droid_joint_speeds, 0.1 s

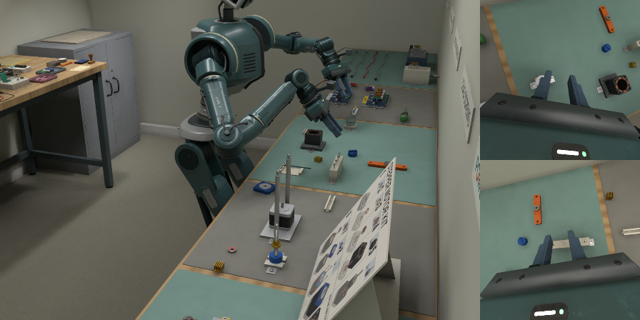R joints 34 44 -34 131 -148 93 46, 474 -202 145, 66 6 -75, 9 -100 0, 31. L joints 45 71 -46 133 -116 64 28, 437 218 153, 54 -32 -78, -50 -86 1, 33. Torso joints 419. Base. Camera 701 -1765 714, -31 86 -40, 94 33 0

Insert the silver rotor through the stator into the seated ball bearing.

[0.00, 0.00, 0.00, 0.00, 0.00, 0.00, 0.00, 0.72, -0.20, 0.23, 0.01, 0.05, -0.36, -0.13, 0.41, 0.70, 0.000, 0.000, 0.000, 0.00]
